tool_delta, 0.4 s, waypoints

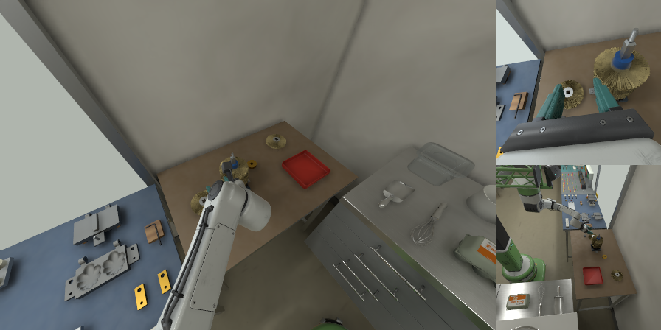R -101 478 310, -47 57 67, 81 0 58, 56. Base. Head -31 50. Camera 649, 0 77 64, 100 0 0

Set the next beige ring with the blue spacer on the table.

R543597498499500501500 B500500500
